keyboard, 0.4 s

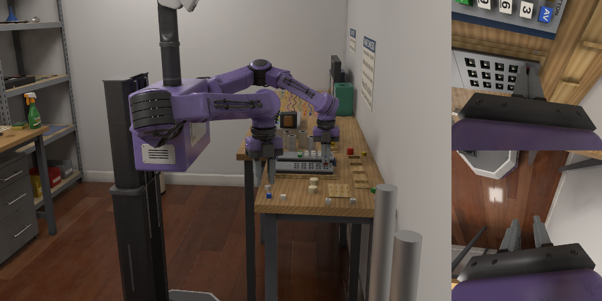R 93 446 1200, 0 100 0, 98 0 19, 28. L 361 539 1652, 2 100 0, 98 -2 -18, 5. Base. Camera 589, -1 29 96, 100 3 0

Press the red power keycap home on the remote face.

L> d3 r39 w13 z2
